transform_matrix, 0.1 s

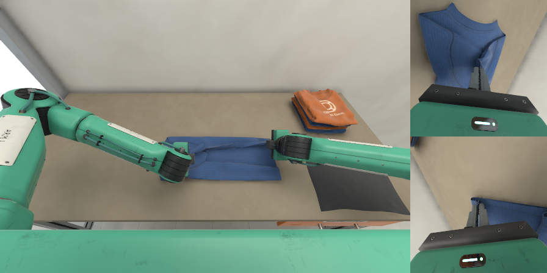R 542 -278 830, 63 1 -78, -78 1 -63, 4. L 471 80 850, 63 1 -78, 78 0 63, 2. Base. Head 0 52. Camera 130 -1 1407, 61 0 -79, 0 -100 0
right matrix: 0.002 -0.776 0.630 0.542 -1.000 0.007 0.011 -0.278 -0.013 -0.630 -0.776 0.830; gripper: 0.004
left matrix: -0.007 0.778 0.629 0.471 1.000 0.001 0.010 0.080 0.008 0.629 -0.778 0.850; gripper: 0.002
base: 0.000 0.000 0.000
head: -0.001 0.907

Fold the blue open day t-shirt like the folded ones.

right matrix: 0.002 -0.772 0.636 0.541 -1.000 0.007 0.011 -0.278 -0.013 -0.636 -0.772 0.828; gripper: 0.006
left matrix: -0.006 0.774 0.634 0.468 1.000 0.000 0.010 0.081 0.008 0.634 -0.774 0.843; gripper: 0.000
